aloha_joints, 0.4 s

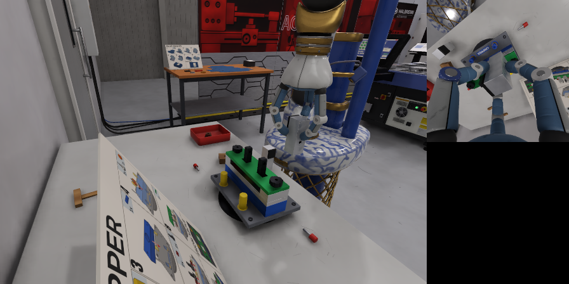R joints -37 19 -15 85 5 77 10, 479 201 215, 0 0 -100, 98 20 0, 29, tips 0 -23 146, 19 10 146, -20 11 146. Torso joints 488. Base. Camera 899 411 394, -60 -67 -44, -75 66 2
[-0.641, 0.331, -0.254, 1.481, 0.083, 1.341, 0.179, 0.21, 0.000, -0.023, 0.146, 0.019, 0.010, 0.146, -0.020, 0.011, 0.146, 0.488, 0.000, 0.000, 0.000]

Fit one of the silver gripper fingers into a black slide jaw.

[-0.559, 0.404, -0.327, 1.404, 0.128, 1.354, 0.009, 0.10, 0.000, -0.017, 0.144, 0.014, 0.007, 0.144, -0.014, 0.007, 0.143, 0.487, 0.000, 0.000, 0.000]
